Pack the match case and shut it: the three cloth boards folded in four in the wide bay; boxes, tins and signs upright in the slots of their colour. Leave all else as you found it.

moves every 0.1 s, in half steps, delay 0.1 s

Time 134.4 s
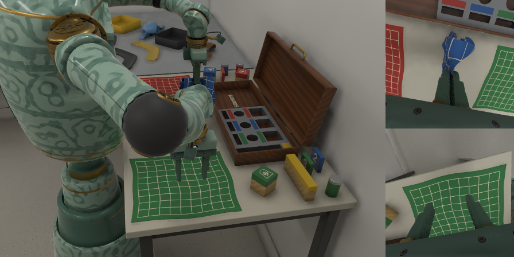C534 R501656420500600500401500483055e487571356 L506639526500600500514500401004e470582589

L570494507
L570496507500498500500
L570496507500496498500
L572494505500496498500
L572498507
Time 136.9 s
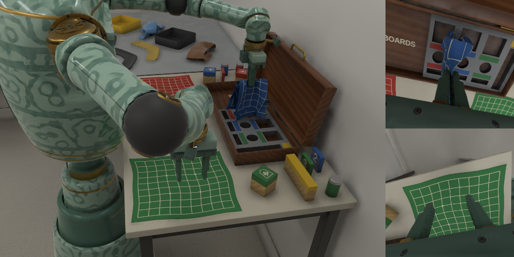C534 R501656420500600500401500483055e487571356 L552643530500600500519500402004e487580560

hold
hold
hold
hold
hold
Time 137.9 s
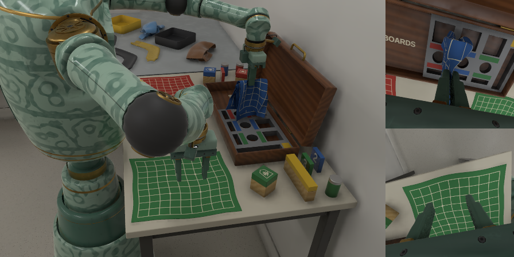C534 R501656420500600500401500483055e487571356 L552643530500600500519500402004e487580560

L498510512500500498500
L499520522501500494500
L498528530501500492500
L498536534501500492500
L497536538501500492500
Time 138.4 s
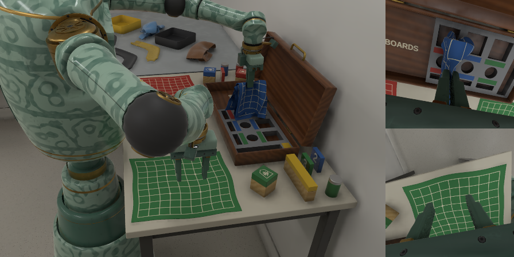C534 R501656420500600500401500483055e487571356 L552648535504600501519500402004e485582564

L497530540501500492500
L494526544499500494500
L492520545
L492516547496500499500
L492512547496500499500
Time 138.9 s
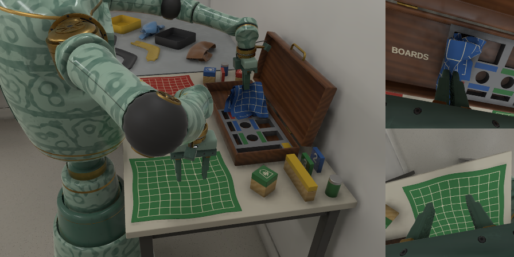C534 R501656420500600500401500483055e487571356 L551655546509600500519498402004e481587572

L490512549496500499500
L490512549496500499500
L489514551496500499500
L490514549496500499500
L490516547494500497500
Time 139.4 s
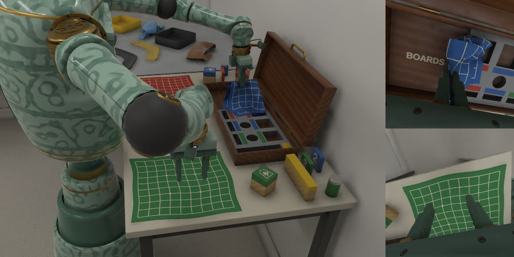C534 R501656420500600500401500483055e487571356 L549659559509600496519495402004e476589579

L490520545494500497500
L490526543492500499500
L493528541492500499500
L491530539492500499500
L491530539492500497500
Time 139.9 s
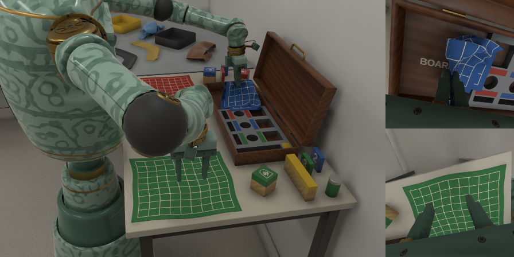C534 R501656420500600500401500483055e487571356 L547666571511599489518487402004e471593584

L491532539492500497500
L491532539492500499500
L493532535494500499500
L494532533494500499500
L492532531
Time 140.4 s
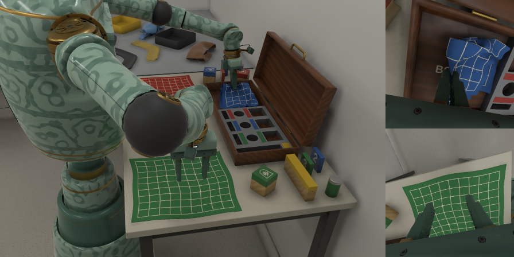C534 R501656420500600500401500483055e487571356 L545674580512598483518481403004e470597583

L493524523496500498500
L496514516
L497506508
L500502502
hold
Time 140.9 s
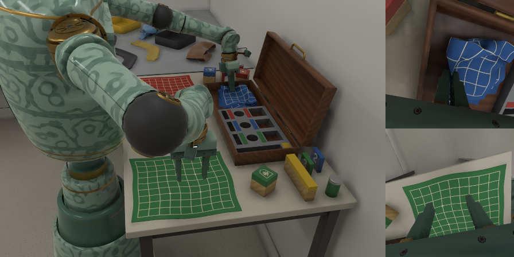C534 R501656420500600500401500483055e487571356 L544678585513597481518479404004e471600581

hold
L500496500500500500509
L500492502500500500523
L497476508
L493458511500500500506
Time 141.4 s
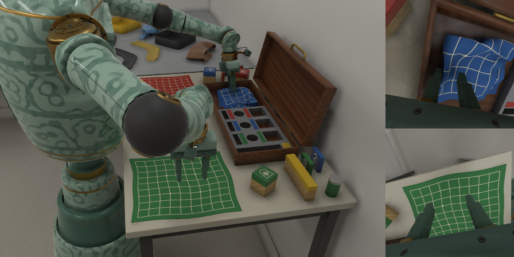C534 R501656420500600500401500483055e487571356 L544677585513597481518479404027e471600581

L491448509504506502500
L491448505506512503504
L492454497510522503500
L491460493511526506505
L491462491513528506500
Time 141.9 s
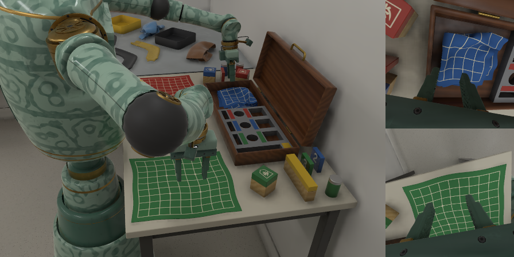C534 R501656420500600500401500483055e487571356 L542664586508599486505486401042e468592589

L491464489513530506504
L491464489513530506500
L491464489513530506504
L493464489513530506500e504480501
L494466485511530506500
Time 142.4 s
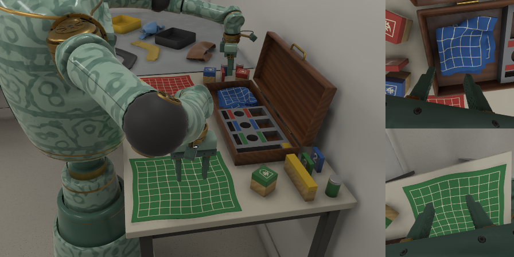C534 R501656420500600500401500483055e487571356 L540656583502600496481496402050e468586590

L497468479506530503500
L497474475502532502500
L498476471500532500500
L498478469500532500504
L500476472500532500500
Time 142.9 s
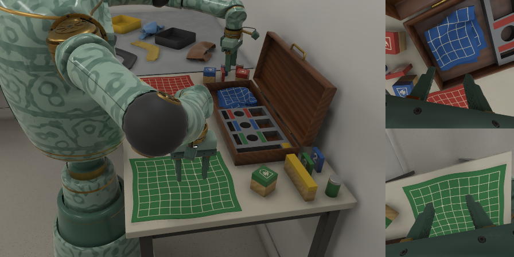C534 R501656420500600500401500483055e487571356 L539649577500600500452500412052e469581590

L500476472500532502500
L500476470500532502500
L500476470500532500500
L498476469500532500500
L498476471500532500500
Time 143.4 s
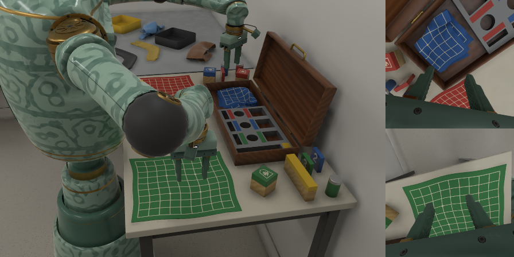C534 R501656420500600500401500483055e487571356 L539643570500600500431500428054e471577589

L500476472500532500503
L500476472500532500500
L500476470498534500500
L498476469498532502497
L498476471500532502500
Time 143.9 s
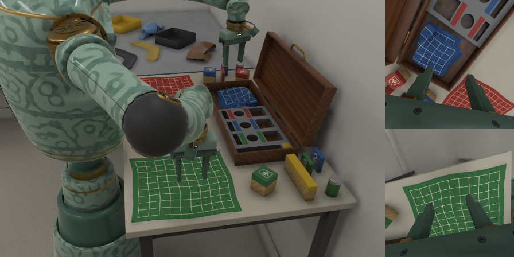C534 R501656420500600500401500483055e487571356 L539636562500600500411500454055e472572588

L500476472500532500500
L500476472500532500500
L499478474500528500500
L499484480500522500500
L500488486500514500504
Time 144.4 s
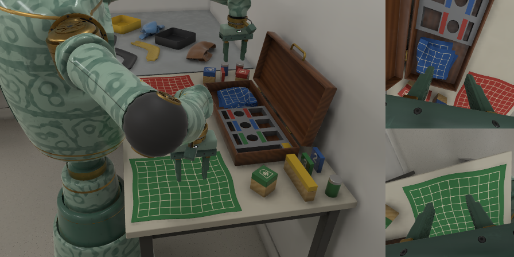C534 R501656420500600500401500483055e487571356 L539631555500600500403500477054e474569586

hold
L498498498500502500500
L498500500500500500497
hold
hold
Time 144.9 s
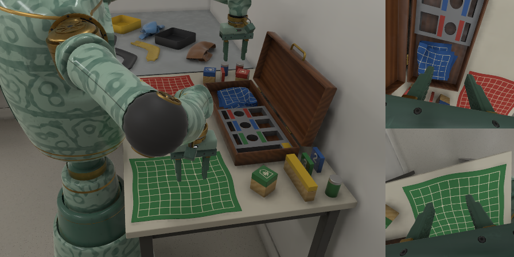C534 R501656420500600500401500483055e487571356 L539631554500600500402500482055e474568585

hold
L500508500
L502520500500500500494
L506538501
L508552501500500500495
L508564501
L510566501500502500495
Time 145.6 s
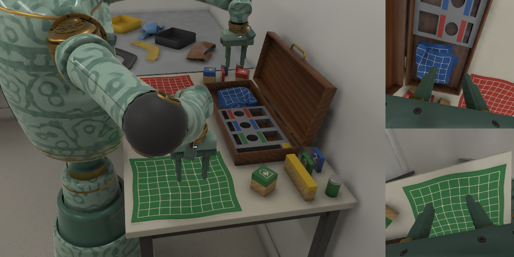C534 R501656420500600500401500483055e487571356 L540638554499600500402499481044e475572584

L510566501
L508566499500500498495
L508566499
L510566501500500498495
L510566501
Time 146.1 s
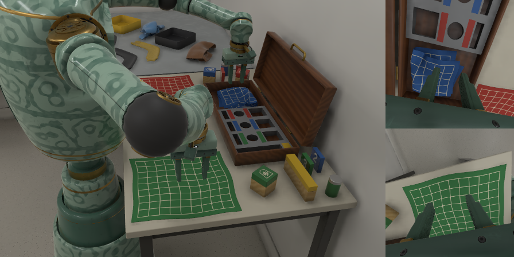C534 R501656420500600500401500483055e487571356 L543657554500600500402500482029e478584578

L508566501500500500496
L508568499
L506566499
L504564501
L502560500
